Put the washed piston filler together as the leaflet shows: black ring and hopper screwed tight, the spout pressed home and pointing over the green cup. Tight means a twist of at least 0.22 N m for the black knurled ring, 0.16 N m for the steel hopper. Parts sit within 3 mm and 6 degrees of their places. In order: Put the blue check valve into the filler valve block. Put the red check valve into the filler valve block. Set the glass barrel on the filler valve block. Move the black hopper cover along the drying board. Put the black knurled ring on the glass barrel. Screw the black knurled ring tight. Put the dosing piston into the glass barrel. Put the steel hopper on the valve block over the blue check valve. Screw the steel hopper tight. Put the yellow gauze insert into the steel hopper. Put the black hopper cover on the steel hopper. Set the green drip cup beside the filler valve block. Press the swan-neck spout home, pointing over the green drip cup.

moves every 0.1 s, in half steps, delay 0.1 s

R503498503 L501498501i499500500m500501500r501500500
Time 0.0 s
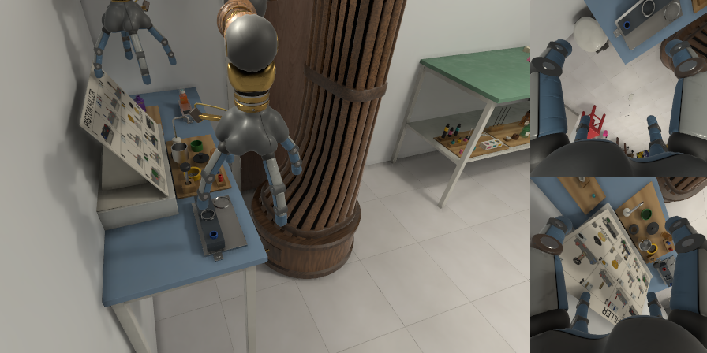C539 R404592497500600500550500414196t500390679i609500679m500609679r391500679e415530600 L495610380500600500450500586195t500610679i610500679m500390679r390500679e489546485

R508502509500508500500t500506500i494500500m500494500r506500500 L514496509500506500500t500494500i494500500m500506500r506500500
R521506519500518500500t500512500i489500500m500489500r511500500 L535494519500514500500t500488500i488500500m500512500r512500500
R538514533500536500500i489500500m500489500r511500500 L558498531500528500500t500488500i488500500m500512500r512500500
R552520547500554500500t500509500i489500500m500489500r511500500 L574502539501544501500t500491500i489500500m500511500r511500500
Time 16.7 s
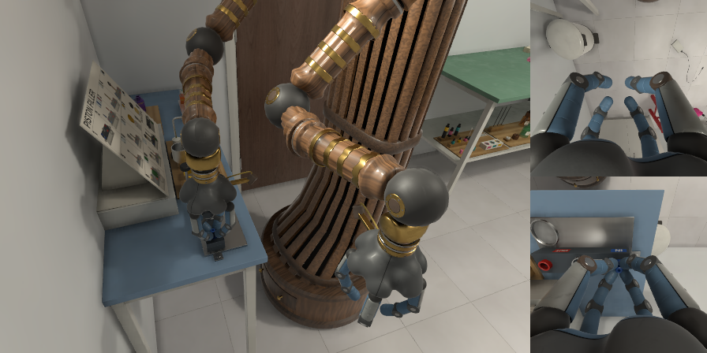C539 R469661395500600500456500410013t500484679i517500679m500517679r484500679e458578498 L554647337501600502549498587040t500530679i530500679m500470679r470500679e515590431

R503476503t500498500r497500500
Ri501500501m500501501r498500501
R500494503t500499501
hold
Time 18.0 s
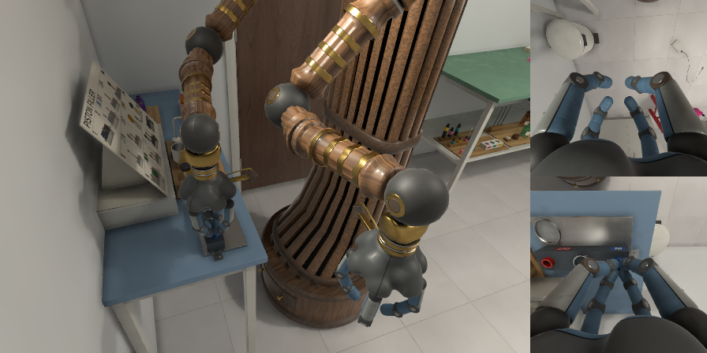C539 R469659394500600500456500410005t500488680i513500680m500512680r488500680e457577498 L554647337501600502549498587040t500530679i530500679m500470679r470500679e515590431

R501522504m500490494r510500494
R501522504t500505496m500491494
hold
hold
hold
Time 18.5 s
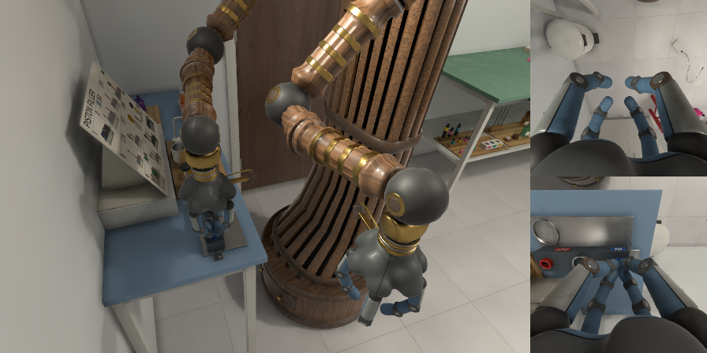C539 R468660394500600499456500410004t500488679i512500679m500511679r488500679e458578498 L554647337501600502549498587040t500530679i530500679m500470679r470500679e515590431

R501510504t500504498i494500497m500494497r507500497
R501498504t500501499i498500499m500498499r502500499
R503482506t500499500i501500500m500501500r499500500
R503468511t500499500i501500500m500501500r499500500e486490503
R500458531t500495500i505500500m500506500r494500500
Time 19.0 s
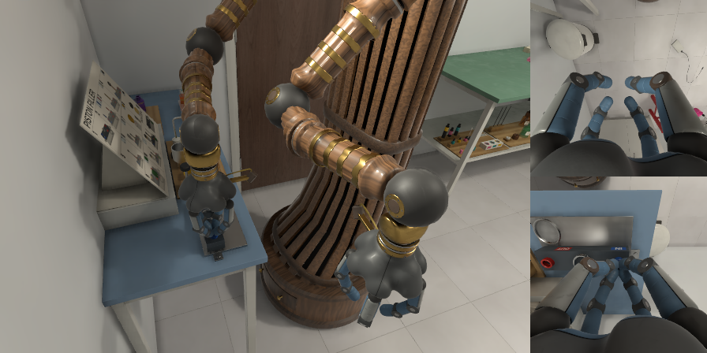C539 R468658395500600500456500410005t500487679i513500679m500512679r488500680e458578498 L554647337501600502549498587040t500530679i530500679m500470679r470500679e515590431

R498458555t500490500i510500500m500510500r490500499
R497468583t500491500i509500500
R496478607m500507500e477526592
R494482617
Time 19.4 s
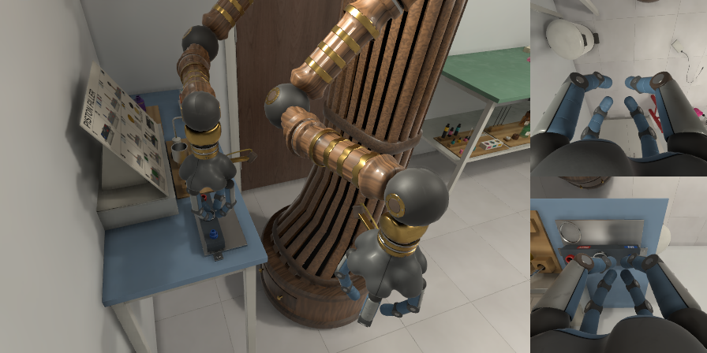C539 R468650406500600499456499410021t500479679i520500679m500520679r480500679e453580510 L554647337501600502549498587040t500530679i530500679m500470679r470500679e515590431

R494486620503500500500
R497488620e496524605
R498488619e497516603
R498488610e501512596
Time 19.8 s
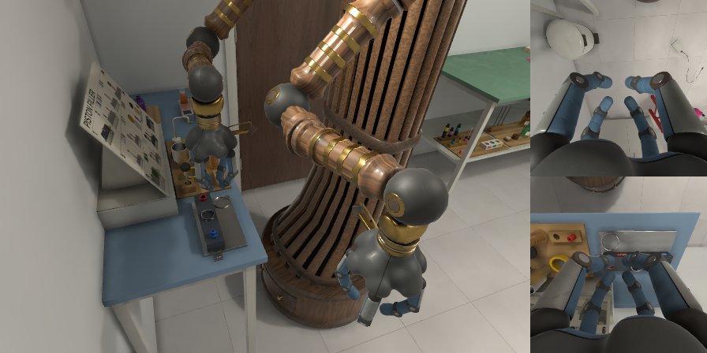C539 R467647428500600498456498410026t500477679i523500679m500523679r477500679e451587535 L554647337501600502549498587040t500530679i530500679m500470679r470500679e515590431

R501492599e504508585
R500500581
R499506565
R499510542
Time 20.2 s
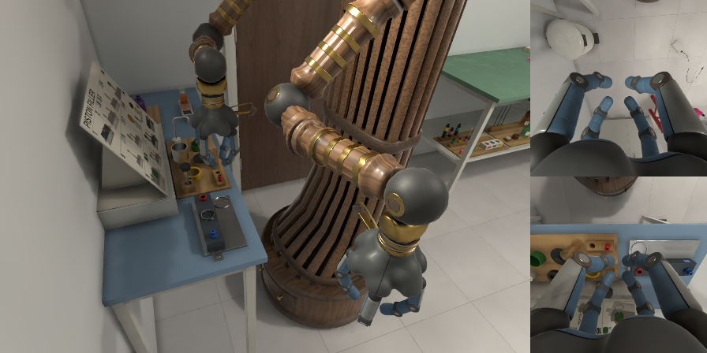C539 R467645452500600498456498410026t500477679i523500679m500523679r477500679e452589555 L554646337501600502549498587040t500530679i530500679m500470679r470500679e515590431

R501512521
R501510510
hold
hold
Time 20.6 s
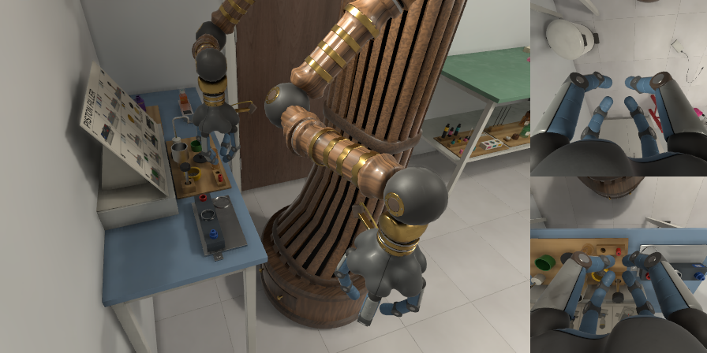C539 R467647458500600500456500410026t500477679i523500679m500523679r477500679e453590561 L554646337501600502549498587040t500530679i530500679m500470679r470500679e515590431

hold
hold
R500516500
R499536499
R497550497
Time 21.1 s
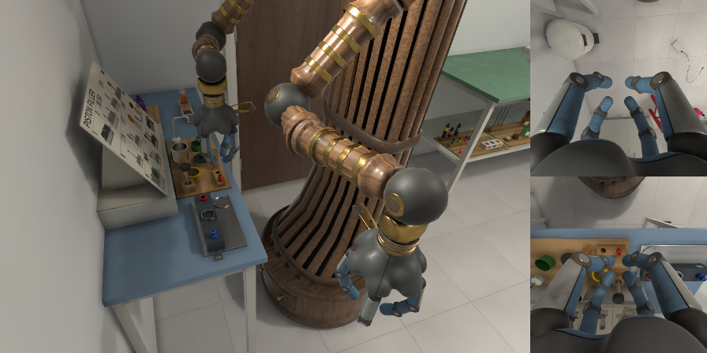C539 R466648458500600500456500410026t500477679i523500679m500523679r477500679e454590561 L554646337501600502549498587040t500530679i530500679m500470679r470500679e515590431

R497558500
R499552501
R501540501
R501530501
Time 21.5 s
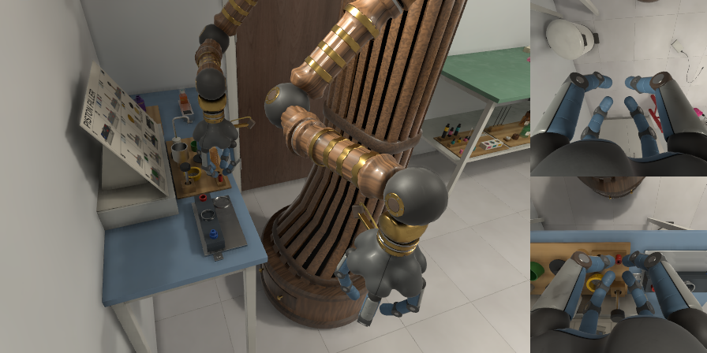C539 R466661458500600500456500410026t500477679i523500679m500523679r477500679e456592561 L554647337501600502549498587040t500530679i530500679m500470679r470500679e515590431

R501524501
R501512501
hold
hold
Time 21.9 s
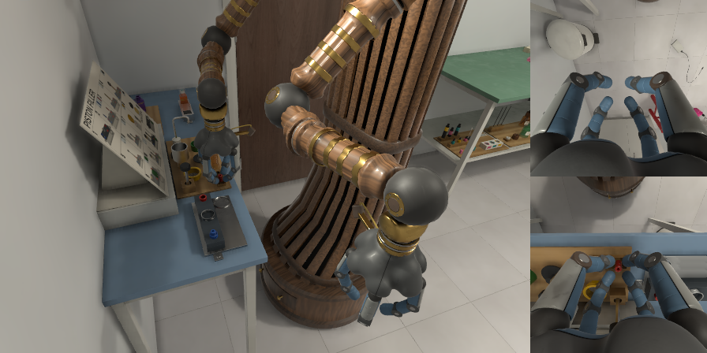C539 R466666458500600500456500410026t500477679i523500679m500523679r477500679e458593561 L554646337501600502549498587040t500530679i530500679m500470679r470500679e515590431

hold
hold
hold
R503500500
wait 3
Rt500505500i494500500m500495500r505500500
hold
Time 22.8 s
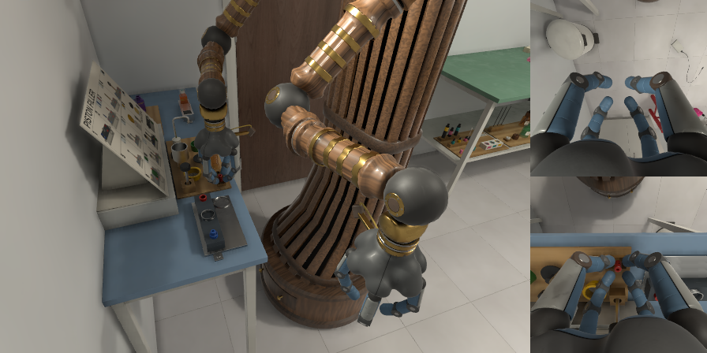C539 R466666457500600500456500410026t500477679i523500679m500523679r477500679e458593561 L554647337501600502549498587040t500530679i530500679m500470679r470500679e515590431

Rt500506500i494500500m500494500r505500500
Rt500506500i493500500m500494500r506500500
Rt500505500i494500500m500494500r506500500
Rt500506499i493500499m500494499r506500499
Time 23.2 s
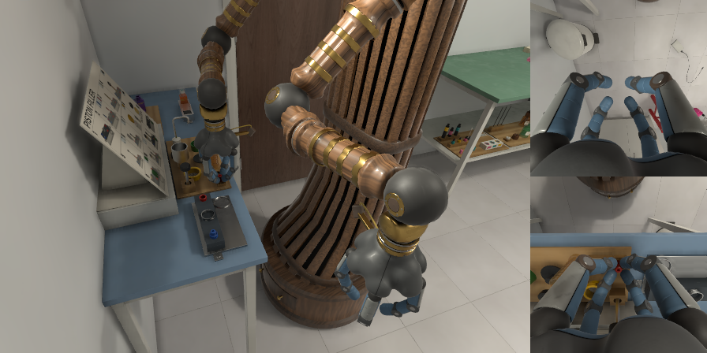C539 R466666458500600500456500410014t500484679i517500680m500517679r482500679e458593561 L554647337501600502549498587040t500530679i530500679m500470679r470500679e515590431

Rt500502499i496500498m500497499r502500499
Rt500509494i486500491m500487492r512500492
Rt500516490i476500484m500476485r523500485
Rt500521487i470500479m500470479r530500480
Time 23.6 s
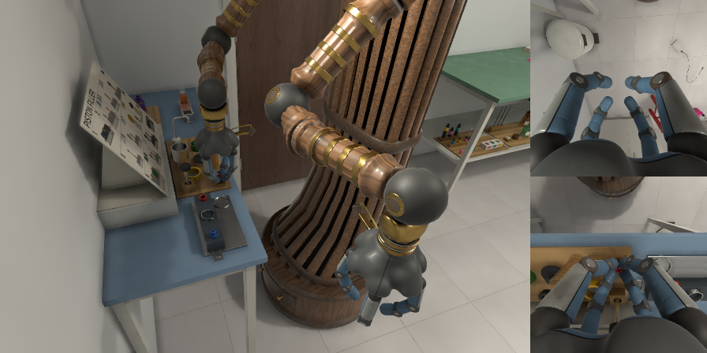C539 R466666458500600500456500410010t500486679i514500680m500515680r485500679e458593561 L554647337501600502549498587040t500530679i530500679m500470679r470500679e515590431

hold
Rr528501481
hold
hold
R501480501
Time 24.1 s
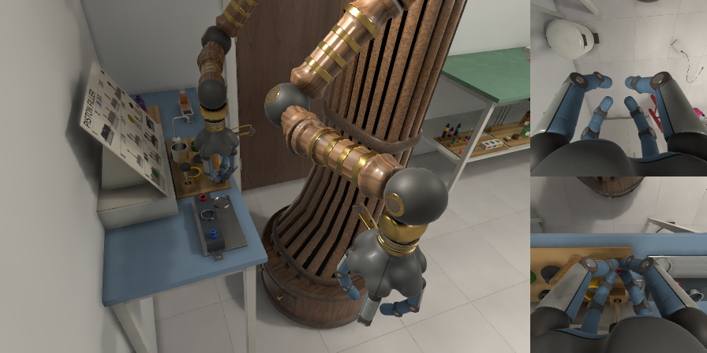C539 R466666458500600500456500410008t500487678i513500679m500514679r486500678e458593561 L554647337501600502549498587040t500530679i530500679m500470679r470500679e515590431

R500462500e483488494
R497446491
R493436479
R488442453500498500500
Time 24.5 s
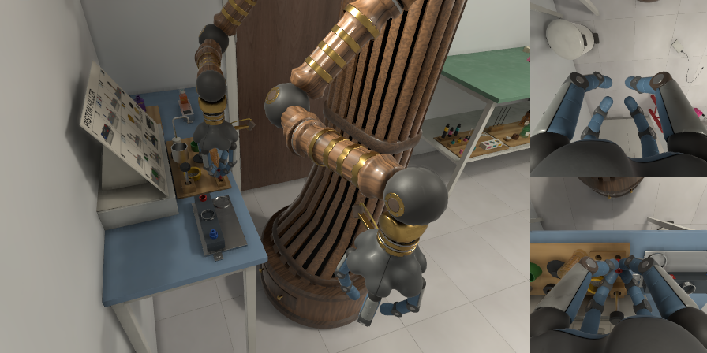C539 R465659457500600500456500410007t500487678i513499679m501514679r486500678e455591560 L554647337501600502549498587040t500530679i530500679m500470679r470500679e515590431

R478456432
R474466419
R474470419e476472418
R478480432e478472432
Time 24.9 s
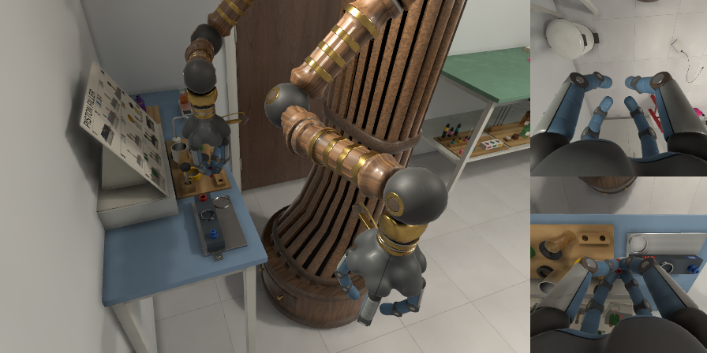C539 R461648443500600501457500410007t500487678i513499679m501514679r486500678e450588546 L554647337501600502549498587040t500530679i530500679m500470679r470500679e515590431

R482490447
R491504470
R495512489
R499508499
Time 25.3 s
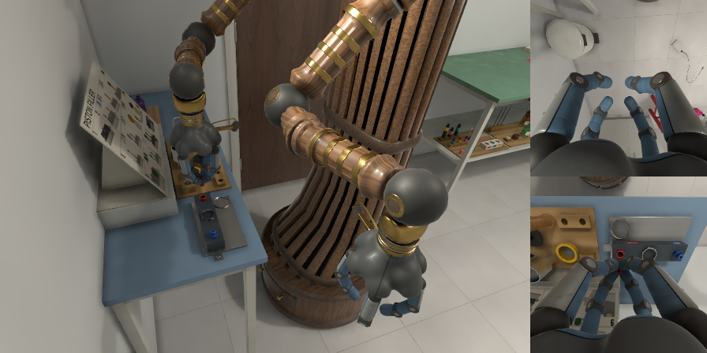C539 R457646431500600501457501410007t500487678i513499679m501514679r486500678e447583534 L554647337501600502549498587040t500530679i530500679m500470679r470500679e515590431

hold
hold
R500500503
Rt500519488i471501480m498471479
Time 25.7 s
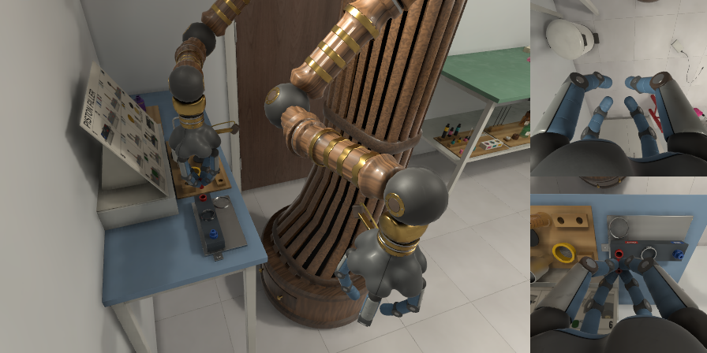C539 R456648430500600500457500410007t500487678i513499679m501514679r486500678e448584534 L554647337501600502549498587040t500530679i530500679m500470679r470500679e515590431

hold
hold
R501516501
R503534500
R503536500
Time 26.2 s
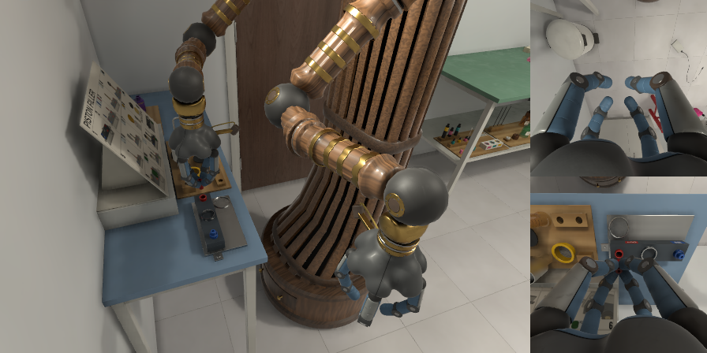C539 R456649430500600500457500410007t500487678i513500679m501514679r486500678e448584534 L554647337501600502549498587040t500530679i530500679m500470679r470500679e515590431

R501532501
R500530503
R500530503
R500528503e503502497
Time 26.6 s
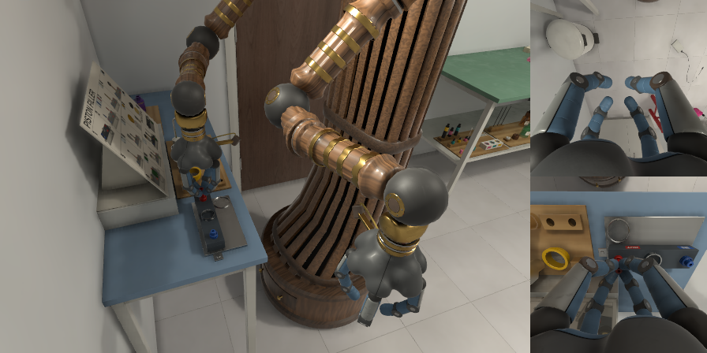C539 R456657430500600500457500410007t500487678i513500679m501514679r486500678e451587534 L554647337501600502549498587040t500530679i530500679m500470679r470500679e515590431

R501530501
R501522501
R500512503
R500510503m500471481
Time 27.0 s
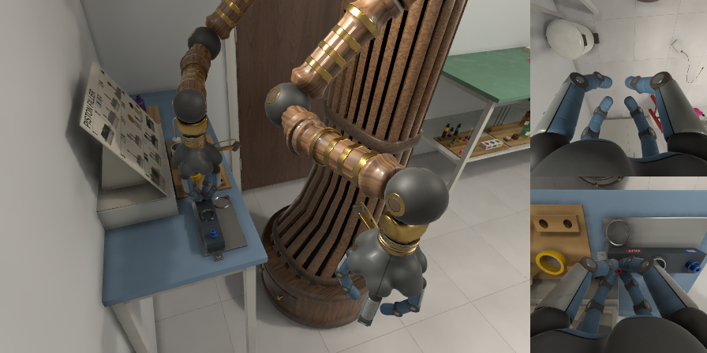C539 R456661430500600500457500410007t500487678i513499678m500514678r486500678e451587534 L554647337501600502549498587040t500530679i530500679m500470679r470500679e515590431

hold
Rt500515491i478500486m500478486r522500486
R500504503t500505497i492500496m500492496r508500496
R500500503t500499500i501500500m500501500r499500500
R501498501t500499500
R501498501t500498500i501500500m500502500r498500500
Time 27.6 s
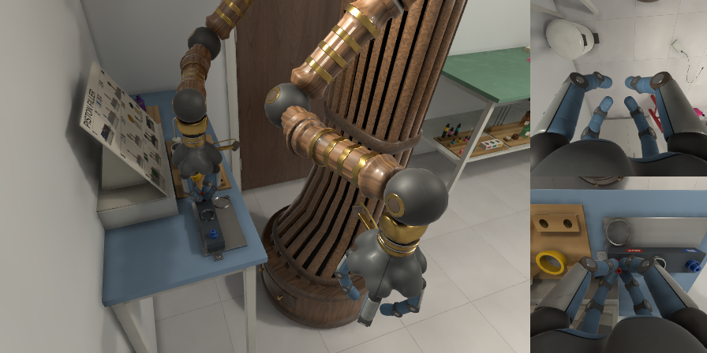C539 R456661430500600500457500410010t500486679i514499679m501515679r485499679e451587534 L554647337501600502549498587040t500530679i530500679m500470679r470500679e515590431

R501494501t500498499i501500499m500502499r498500499
R501490501t500496499i503500499m499504499r496500499
R501482501i503500499
R501478504t500498500m500502500r498500500
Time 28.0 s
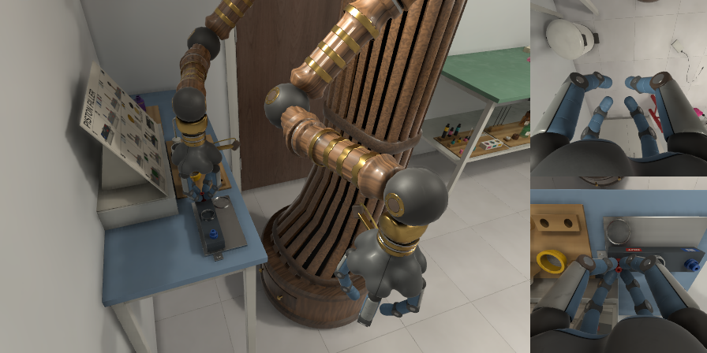C539 R456660430500600500457500410015t500483678i516499679m501517678r483499678e451587534 L554647337501600502549498587040t500530679i530500679m500470679r470500679e515590431

R501484504
Ri501501501m500500501r500501501
Rt500499501
hold
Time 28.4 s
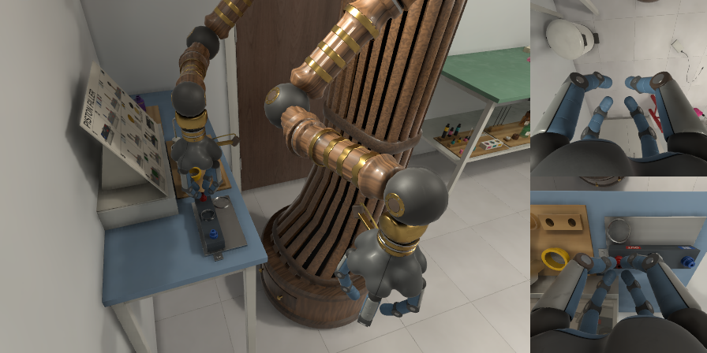C539 R456657430500600500457500410019t500481678i519500679m500520679r480500679e450586534 L554647337501600502549498587040t500530679i530500679m500470679r470500679e515590431

R501498501t500502500i497500500m500497500r502500500
R501496501t500505500i494500500m500495500r505500500
Rt500505500m500494500
Rt500505500i494500500m500494500r505500500
R501502501t500505500i494500500m500494500r505500500
